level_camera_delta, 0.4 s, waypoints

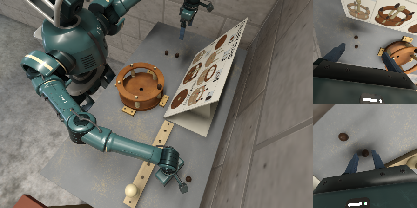R 78 773 87, 12 98 -13, -71 -1 -70, 40. L 165 570 760, -1 100 0, -44 0 -90, 110. Base. Camera 820, 2 87 49, 100 -2 0

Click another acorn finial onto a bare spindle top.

R502528500500500500501 L499500500499500499500 B500500500
